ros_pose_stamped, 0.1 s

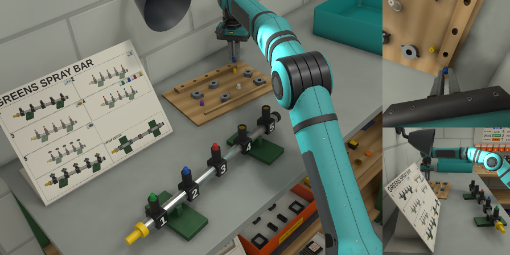R 1013 -288 42, 0 0 -100, 78 62 0, 11. Base. Camera -133 446 782, 72 -33 -61, -49 -87 -10
pose: {position: {x: 1.0130, y: -0.2882, z: 0.0423}, orientation: {x: -0.434, y: -0.901, z: 0.000, w: 0.002}}
gripper: {position: 0.0109}
base: {forward: 0.0000, left: 0.0000, turn_left: 0.000}

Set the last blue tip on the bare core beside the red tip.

pose: {position: {x: 0.9872, y: -0.2722, z: 0.0800}, orientation: {x: -0.434, y: -0.901, z: 0.000, w: 0.002}}
gripper: {position: 0.0092}
base: {forward: -0.0001, left: 0.0001, turn_left: 0.000}
